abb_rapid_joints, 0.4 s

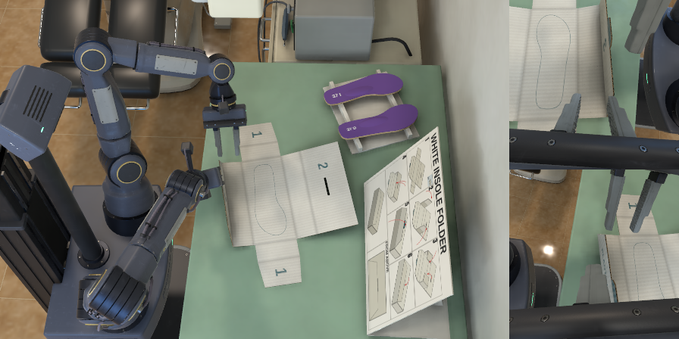R joints 1 21 60 112 -22 39 -35, 308 112 94, 13 61 -78, 96 12 25, 0. L joints 28 -3 18 108 18 75 -103, 354 203 83, 6 -58 -81, -100 -5 -3, 35. Torso joints 270. Base. Camera 530 -840 1602, -6 54 -84, 100 3 -5
T_ROB_R: MoveAbsJ [1.1,20.7,59.7,112.4,-21.6,39.3,-35.0], vmax, fine, tool0;
T_ROB_R: g_MoveTo 0.0;
T_ROB_L: MoveAbsJ [28.4,-3.1,18.1,108.3,17.6,74.7,-103.3], vmax, fine, tool0;
T_ROB_L: g_MoveTo 34.9;
Set_torso [270.4];
Set_base [0.0,0.0,0.0];

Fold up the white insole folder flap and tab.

T_ROB_R: MoveAbsJ [15.4,18.0,67.3,112.6,-11.1,45.8,-46.1], vmax, fine, tool0;
T_ROB_R: g_MoveTo 0.1;
T_ROB_L: MoveAbsJ [24.7,-11.3,21.8,115.4,21.3,69.6,-94.5], vmax, fine, tool0;
